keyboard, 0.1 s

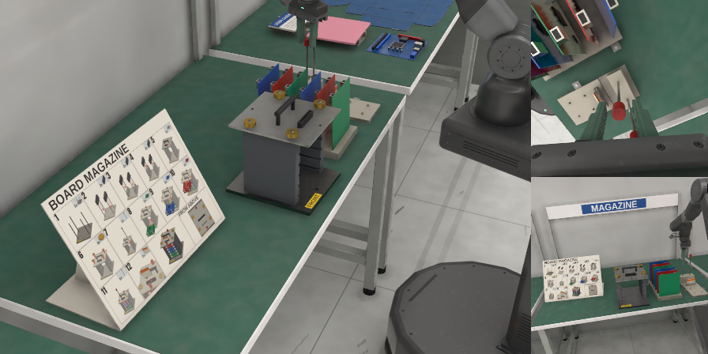R 119 895 2047, 0 100 0, -69 -1 72, 35. Base. Camera 1906, 0 55 83, 100 0 0

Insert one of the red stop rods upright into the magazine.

> x35
